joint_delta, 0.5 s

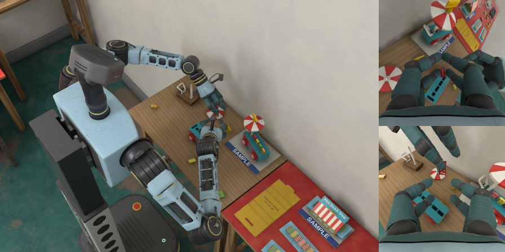R joints 11 53 -39 128 28 -37 111, 474 -93 150, 66 56 -51, 64 -76 0, 33, tips 19 -25 131, 19 24 131, -19 24 131, -19 -23 131. L joints 68 28 -78 83 98 -48 93, 537 -54 174, 12 -73 -67, -67 -56 49, 0, tips 19 7 130, 19 -7 130, -19 -8 131, -19 14 131. Torso joints 720. Base. Camera -230 -840 1578, 35 46 -81, 78 -63 -2

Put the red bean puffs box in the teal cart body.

R546649473538663443390501t500500500i500500500m500500500r500500500 L464548486585442550379500t500498499i500503499m500505498r500495498 B500500500
